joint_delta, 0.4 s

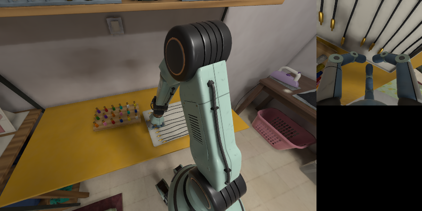R joints 8 21 131 -154 -16 -18, 366 -28 60, 11 9 -99, -96 25 -8, 17, tips 0 -17 133, 14 8 133, -14 8 133. Torso joints 266. Base. Head -34 49. Camera 38 166 713, 55 -37 -75, -56 -83 0

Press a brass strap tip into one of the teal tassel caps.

R503509500517510481501t500500500i500500500m500500500 E500500
